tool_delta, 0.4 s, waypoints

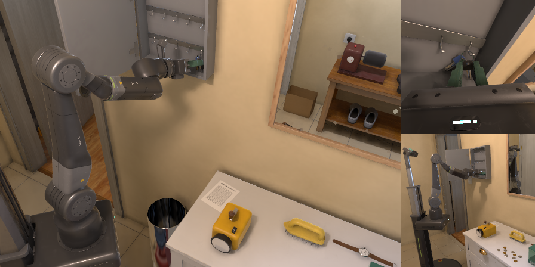R 1 691 1228, 80 16 58, 59 -42 -69, 22. Camera 1247, 1 65 76, 100 -2 0

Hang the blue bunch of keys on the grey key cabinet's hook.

R499499500500500500511
